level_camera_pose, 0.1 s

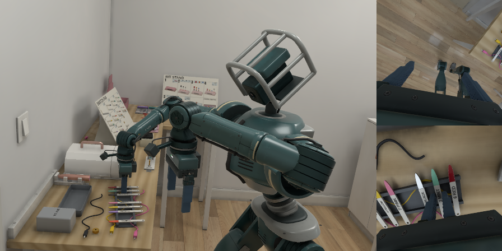R -200 688 1391, -1 100 0, -20 0 98, 14. L 12 434 864, 0 100 0, -32 0 95, 110. Base. Camera 712, 2 28 96, 100 -9 0
R450672598499600500480500598014 L503609466500600500468500595110 B500500500

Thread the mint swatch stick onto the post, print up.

R450672598499600500480500598000
